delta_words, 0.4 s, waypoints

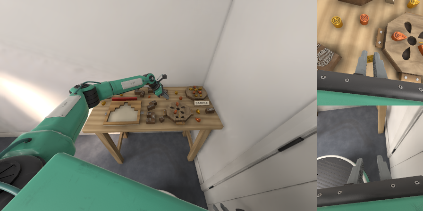R 313 790 31, -7 76 64, 99 -2 13, 30. L 65 563 647, 64 76 3, 6 -1 -100, 14. Base. Head 18 45. Camera 1417, 0 71 70, 100 0 0

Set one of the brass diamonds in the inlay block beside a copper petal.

R right 0 tipaway 0 L right 11 up 35 near 67 tipaway 0 close 4 B500500500 E499499
